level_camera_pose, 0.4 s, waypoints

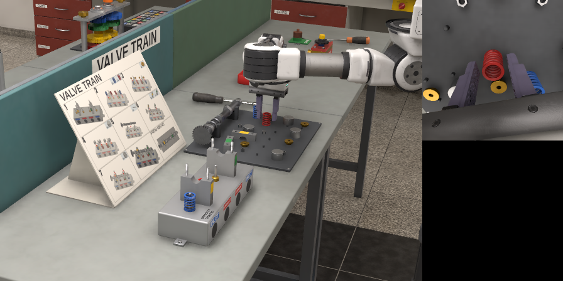R 196 773 2023, 1 100 0, -93 0 36, 37. Base. Camera 1671, 1 39 92, 100 -3 0
R549693756501600500407500536037 B500500500

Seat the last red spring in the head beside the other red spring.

R549693756501600500407500536001
